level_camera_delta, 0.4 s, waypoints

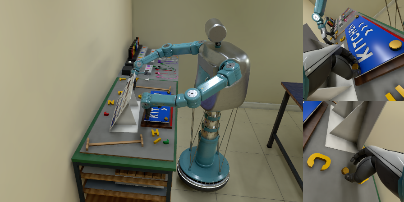R -145 936 1778, 0 100 0, -60 0 -80, 43, tips 15 18 124, 24 76 125, 6 75 125. L -5 923 1374, 0 100 0, 6 0 -100, 19, tips 16 -28 124, 24 -61 125, 7 -62 126. Base. Camera 1820, 1 50 86, 100 -2 0

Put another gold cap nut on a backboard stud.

R500500500500500500501t500500500i500500500m500500500 L500498500500501500504t500501500i500497500m500497500 B500500500
